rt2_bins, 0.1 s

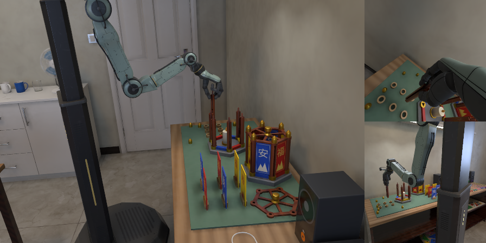R 632 -79 246, 1 0 -100, 94 -33 1, 14, tips 19 37 148, 32 69 150, 8 71 150, -13 52 68. Base. Camera -174 -1520 774, 36 85 -38, 91 -41 -7

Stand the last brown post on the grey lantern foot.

0 128 116 124 127 127 112 254 128 128 128 128 128 128 128 128 128 128 128 128 128 128 128
